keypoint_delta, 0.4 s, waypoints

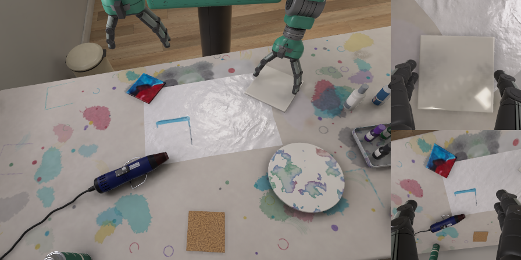R -192 426 508, 0 100 0, 100 0 0, 126, tips 0 -75 146, 12 74 147, -12 74 147. L 209 660 542, -21 91 -36, -81 5 59, 126, tips 0 73 145, 12 -72 147, -12 -72 147. Camera 1439, -9 87 48, 100 10 0

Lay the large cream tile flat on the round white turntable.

L498519496t500499500i500500500m500500500
